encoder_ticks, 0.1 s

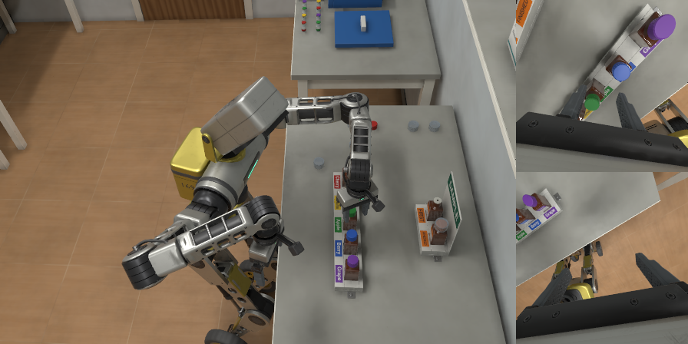R joints 1 122 34 117 -44 101 -138, 281 -291 325, 0 0 -100, 0 -100 0, 110. L joints 94 21 -83 97 -85 98 -150, 421 39 152, 0 1 -100, -72 -69 -1, 52. Torso joints 393. Base. Camera 588 -893 1469, -30 58 -76, 92 37 -8
2059,3439,2440,3385,1543,3197,480,110,3121,2287,1101,3151,1078,3163,341,52,393,0,0,2048

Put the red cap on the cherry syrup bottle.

2060,3438,2440,3385,1542,3197,479,110,3115,2422,1104,3245,1084,3167,540,52,393,0,0,2048
